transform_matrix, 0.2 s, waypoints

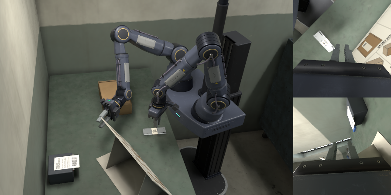R 591 1 168, 80 58 -14, -21 6 -98, 30. L 335 112 163, 0 0 -100, 83 55 0, 13. Base. Camera 943 1159 1307, -36 -69 -63, -90 43 4
right matrix: 0.563 -0.207 0.800 0.591 -0.810 0.055 0.584 0.001 -0.165 -0.977 -0.136 0.168; gripper: 0.030
left matrix: -0.553 0.833 0.003 0.335 0.833 0.553 0.004 0.112 0.002 0.004 -1.000 0.163; gripper: 0.013
base: 0.000 0.000 0.000

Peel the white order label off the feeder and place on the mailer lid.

right matrix: 0.563 -0.207 0.800 0.644 -0.810 0.055 0.584 0.043 -0.165 -0.977 -0.136 0.118
left matrix: -0.562 0.827 0.008 0.335 0.827 0.562 0.004 0.111 -0.001 0.009 -1.000 0.162
